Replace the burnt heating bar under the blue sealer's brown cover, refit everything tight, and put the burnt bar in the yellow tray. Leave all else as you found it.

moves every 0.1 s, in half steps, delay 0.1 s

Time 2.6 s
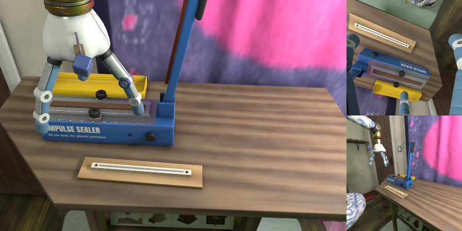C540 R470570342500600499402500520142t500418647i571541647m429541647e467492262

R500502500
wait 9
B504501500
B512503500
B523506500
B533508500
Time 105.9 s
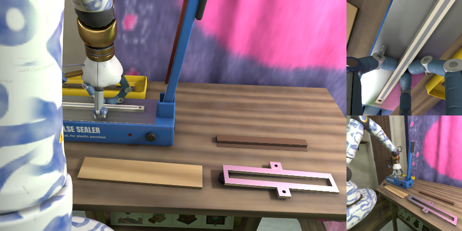C540 R465611387495600504505497600018t500480632i512509630m488510630e471502318

Rt500497500m499501500
hold
R500498500
R499476497
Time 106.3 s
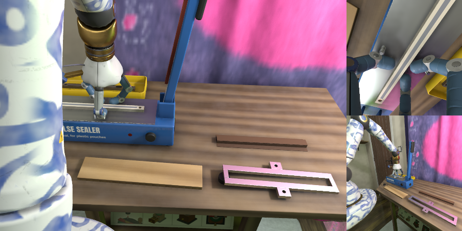C540 R465611387495600504505497600024t500476631i514511630m486511630e471502318

R503456490t500498501i505501501m496502501
R517462457t500495501i509503502m491503502
R532482421t500496501i509503502m491503502
R543498402498500499500
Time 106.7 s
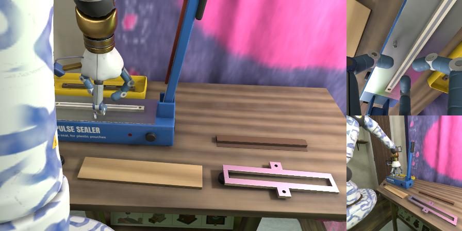C540 R468604379495600504505496600036t500472633i521513632m479513631e471497308

R550508402i504501501m497501501
R558514409497500498500
R564516413
R574516421m499500500
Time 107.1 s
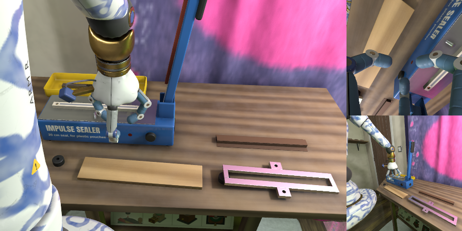C540 R480606359496600504505497600040t500471633i524514632m476514632e470493294

R584516431
R595516448498500496500
R602516463
R609518482
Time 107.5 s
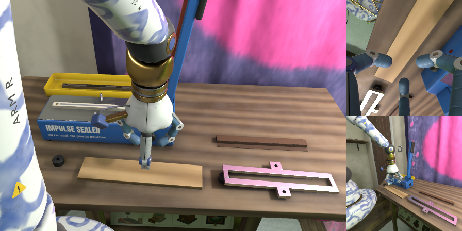C540 R498608348497600503505497600041t500471633i525514632m476514632e473493291

R611516497497498498500
R612516512
R608516523498500496500
R605516535e560526548
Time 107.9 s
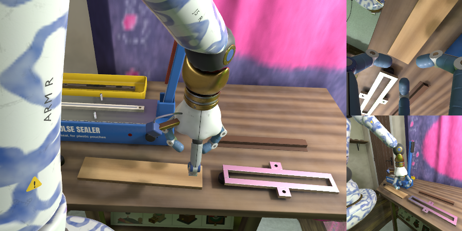C540 R521611350497600502504499600041t500471633i525514632m476514632e483496301

R603516546
R602516552500500496500
R599516557
R592514560
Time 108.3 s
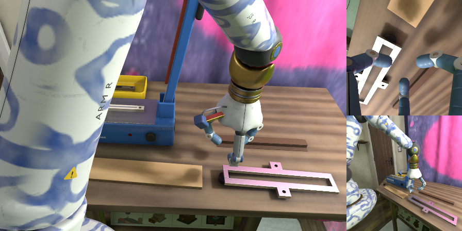C540 R541614360498600501504499600041t500471633i525514632m476514632e496504311

R592516565499500497500
R590516568
R583516567
R566512557500500496500
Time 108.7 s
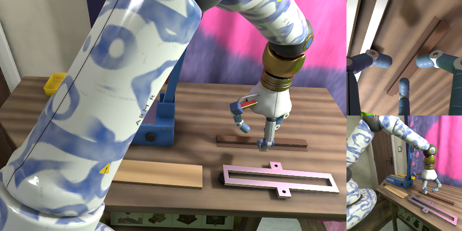C540 R559616373498600500504500600041t500471633i525514632m476514632e508517322

R550510544
R527506525
hold
hold
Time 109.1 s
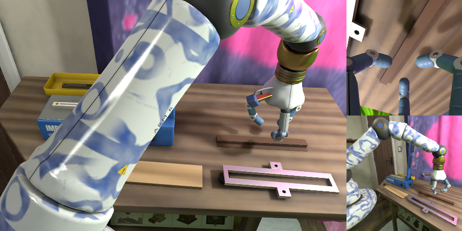C540 R566618378500600500504500600041t500471633i525514632m476514632e512524326

hold
hold
R499522502
R497540501
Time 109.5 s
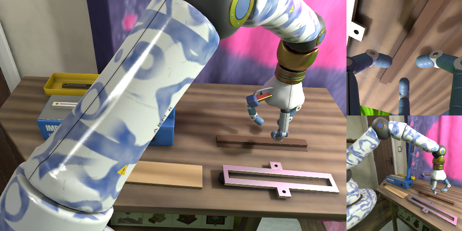C540 R566619378500600500504500600041t500471633i525514632m476514632e512524327

R497550501500502500500
R498548499
R500538500
R500526500
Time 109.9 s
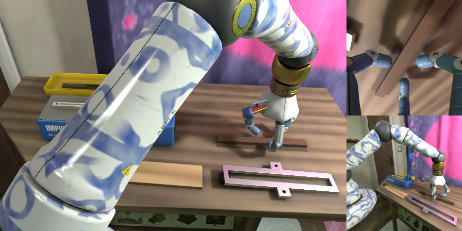C540 R566628378500600500505500600041t500471633i525514632m476514632e514527329

R500512500
hold
R500504500t500503500i498499500m502499500
Rt500509500i493496500m507496500
Rt500501500i499499500m501499500
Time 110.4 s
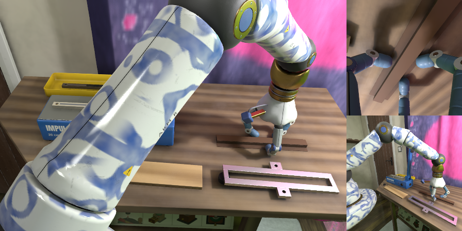C540 R565629378500600500505500600038t500473632i524514632m476514632e514528329

Rt500502499i496498498m504498498
Rt500504498i494497497m506497497
Rt500505498i493496497m507496497
hold
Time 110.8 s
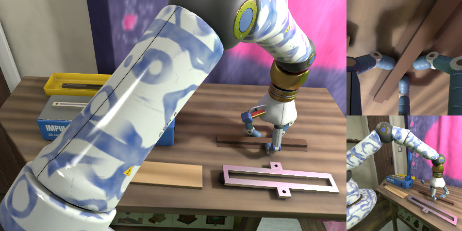C540 R565629378500600500505500600026t500478631i518511630m482511631e514528329

Rt500504498i496497498m504497498
Rt500505499i497497499
hold
Rt500506498i497496499m503496499
Rm502496499
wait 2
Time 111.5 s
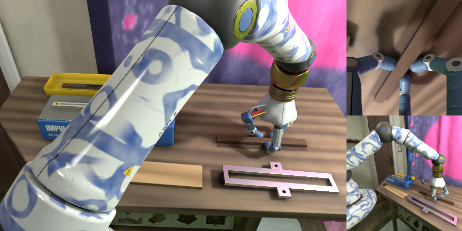C540 R565629378500600500505500600022t500479632i515510631m485510631e514528329

R500494500
R500486500
R500476500
R500474500i498495498m502495498
R500482500
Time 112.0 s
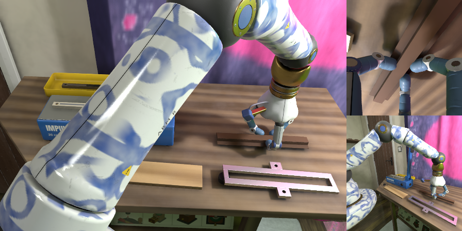C540 R566625379500600500505500600022t500479632i515510631m485510631e513526328

hold
hold
hold
R482498480i499495498m501495499
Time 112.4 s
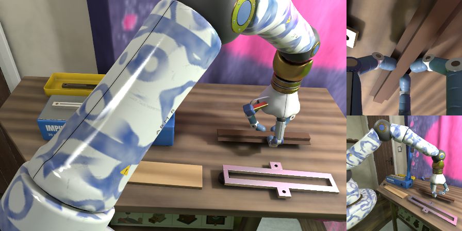C540 R566624379500600500505500600022t500479632i515510631m485510631e513525328

R462492458
R444486438
R432484426i497497497m503497497
R424484421
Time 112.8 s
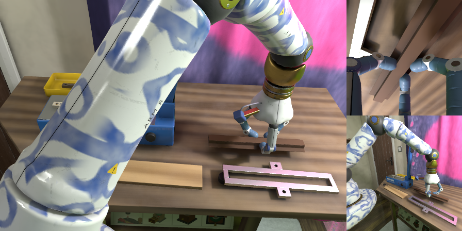C540 R555621367501600501505499600022t500479632i515510631m485510631e505514320

R421486422
R419488425
R418486427
R414486429
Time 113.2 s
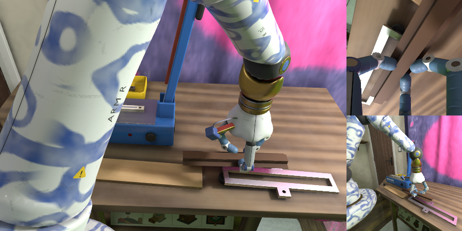C540 R539618352501600501505499600021t500479632i514510630m486511630e494502308

R409486433501500503500
R406488443
R403486451
R398486459
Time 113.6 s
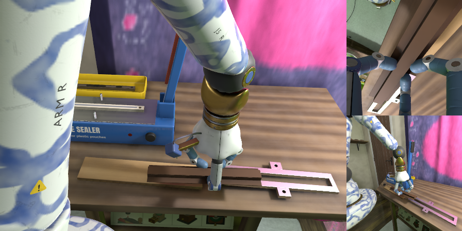C540 R520614339501600502505498600021t500479632i514510630m486511630e480494295

R395486469i499496498m501496498
R392488489
R392486512
R399486535
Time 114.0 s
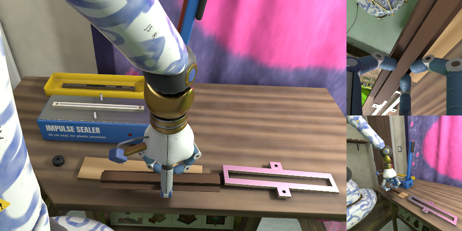C540 R498611336501600501505499600021t500479632i514510630m486510630e469492284

R403486551
R415486568501498503500
R422484582
R435484592
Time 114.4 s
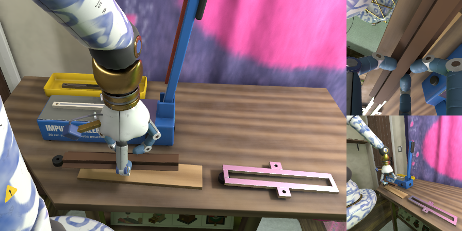C540 R480607348501600501504499600021t500479632i514510630m486510630e468492287

R444486600
R454488603
R459488606
R464492607i499495499m501495499
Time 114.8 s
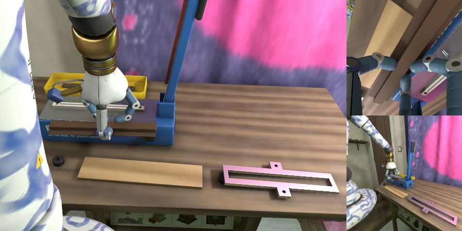C540 R470604369501600500504500600021t500479632i514510630m486510630e471495302

R470500603
R478510583503500502500
R486518557
R494514529
